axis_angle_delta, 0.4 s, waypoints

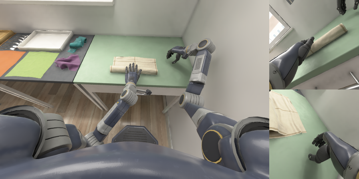R 652 -247 849, 14 11 -98, 78 61 17, 39, tips 15 20 124, 21 74 125, 4 74 125, -12 75 122, -28 77 110. L 486 24 805, 50 -1 -87, -87 0 -50, 28, tips 55 -104 74, 27 -141 100, 4 -154 102, -17 -145 97, -40 -122 85. Base. Head 3 60. Camera 100 2 1334, 49 3 -87, 5 -100 0

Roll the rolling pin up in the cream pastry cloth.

right position: 0.0 0.0 0.0; gripper: 3.9; thumb: 0.0 0.0 0.0; index: 0.0 -0.1 0.0; middle: 0.0 -0.1 0.0; ring: 0.0 0.0 0.0; little: 0.0 0.0 0.0
left position: 0.8 0.0 -1.1; rotation: 0.07 0.11 0.99 0.5; gripper: 2.9; thumb: 0.0 0.0 0.0; index: 0.0 -0.3 -0.4; middle: 0.0 0.0 0.0; little: 0.0 0.0 0.0
base: 0.0 0.0 0.0
